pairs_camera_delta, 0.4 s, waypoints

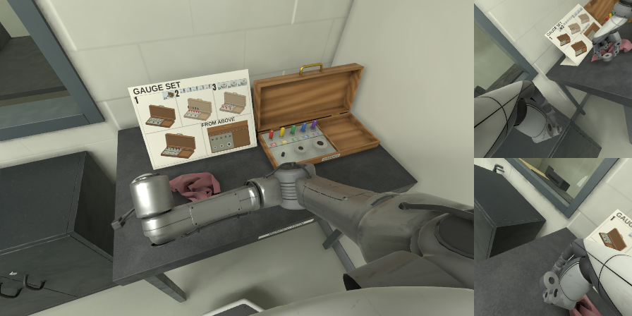R -260 137 657, -3 61 79, -60 -64 47, 18, tips 14 25 134, 16 70 135, 7 48 68, -11 47 60. L -568 186 468, 0 61 79, -12 78 -61, 0, tips 17 -39 135, 17 -61 136, 7 -47 80, -11 -44 71. Base. Head -18 50. Camera 670, 0 -64 -77

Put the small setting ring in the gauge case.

R: position x=+135 y=-58 z=+45 rotation rx=-0.5 ry=+4.0 rz=+4.3 grip=-15 thumb thumb_x=+3 thumb_y=+29 thumb_z=-9 index index_x=+4 index_y=-24 index_z=-9 middle middle_x=+0 middle_y=+0 middle_z=+0 ring ring_x=+0 ring_y=+0 ring_z=+0 | L: position x=+0 y=+0 z=+0 thumb thumb_x=+0 thumb_y=+0 thumb_z=+0 index index_x=+0 index_y=+0 index_z=+0 middle middle_x=+0 middle_y=+0 middle_z=+0 ring ring_x=+0 ring_y=+0 ring_z=+0 | base forward=+0 left=+0 turn_left=+0.0
